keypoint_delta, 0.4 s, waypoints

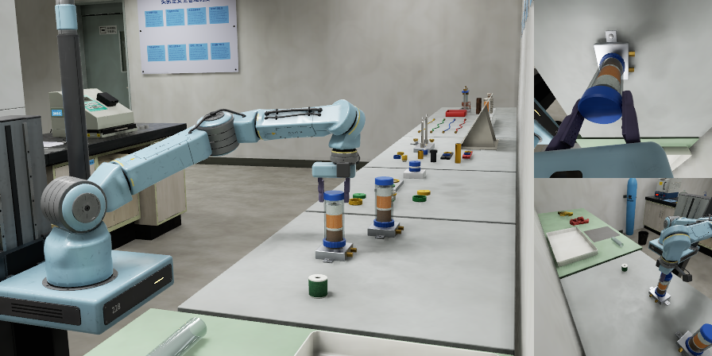R 182 347 1553, -1 100 1, 98 1 -18, 51. Camera 498, -1 18 98, 100 3 0

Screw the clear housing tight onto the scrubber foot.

R490500485539500544461500456
